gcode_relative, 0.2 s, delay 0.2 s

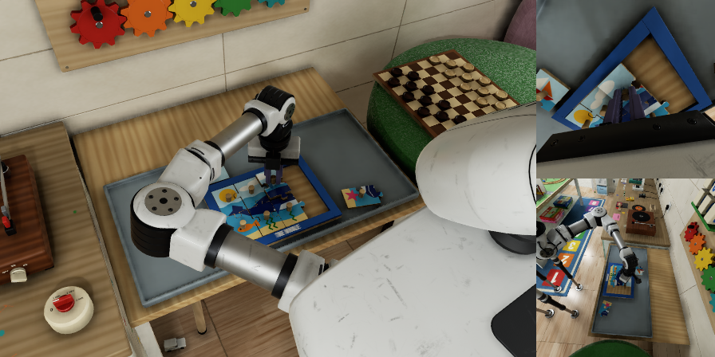R 691 -108 768, -1 0 -100, -61 -79 1, 12. Base. Camera 94 321 1635, 53 -37 -76, -55 -83 2

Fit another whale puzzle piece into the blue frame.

G91 G1 X-0.1 Y0.2 Z-4.5 A0.0 B0.0 C0.0 S0.3
